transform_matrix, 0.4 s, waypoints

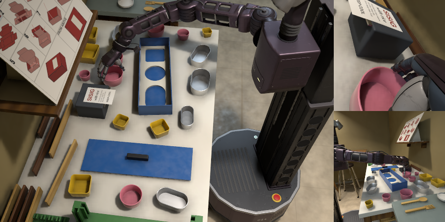R 664 -223 39, 3 10 -99, 87 49 8, 81, tips 13 -15 102, 18 93 103, 3 91 104, -11 88 102, -24 85 87. Base. Camera 583 882 1196, -8 -60 -79, -99 14 0
matrix: -0.500 0.865 0.032 0.664 0.863 0.495 0.104 -0.223 0.075 0.079 -0.994 0.039; gripper: 0.081; thumb: 0.013 -0.015 0.102; index: 0.018 0.093 0.103; middle: 0.003 0.091 0.104; ring: -0.011 0.088 0.102; little: -0.024 0.085 0.087
base: 0.000 0.000 0.000

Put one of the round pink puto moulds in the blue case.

matrix: -0.577 0.816 0.020 0.639 0.813 0.572 0.109 -0.223 0.077 0.079 -0.994 0.075; gripper: 0.077; thumb: 0.012 0.015 0.106; index: 0.017 0.075 0.108; middle: 0.004 0.083 0.105; ring: -0.010 0.083 0.103; little: -0.024 0.086 0.087
base: 0.000 0.000 0.001
